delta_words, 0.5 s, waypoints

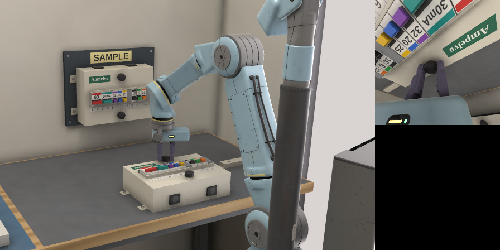R -56 536 1472, 0 100 0, -99 0 -13, 23. Base. Camera 621, 1 28 96, 100 -4 0

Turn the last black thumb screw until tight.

R right 1 away 5 cw 27 close 5 B500500500
